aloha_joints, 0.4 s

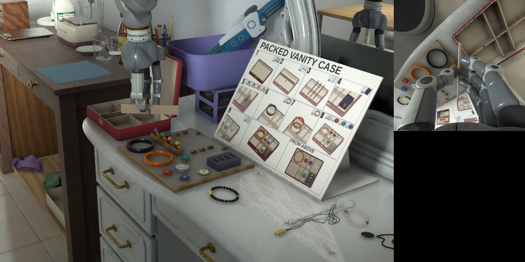R joints -15 35 17 102 -28 48 -29, 561 271 114, 6 3 -100, 55 84 6, 0, tips 0 -12 175, 30 9 178, 0 10 178, -30 10 177. Torso joints 743. Camera 101 -1038 613, 39 83 -39, 91 -42 2
[-0.259, 0.616, 0.303, 1.782, -0.485, 0.830, -0.506, 0.00, 0.000, -0.012, 0.175, 0.030, 0.009, 0.178, 0.000, 0.010, 0.178, -0.030, 0.010, 0.177, 0.743]

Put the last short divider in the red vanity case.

[-0.247, 0.647, 0.429, 1.757, -0.562, 0.827, -0.840, 0.00, 0.000, 0.006, 0.167, 0.030, -0.001, 0.173, 0.000, -0.001, 0.173, -0.030, 0.000, 0.174, 0.743]
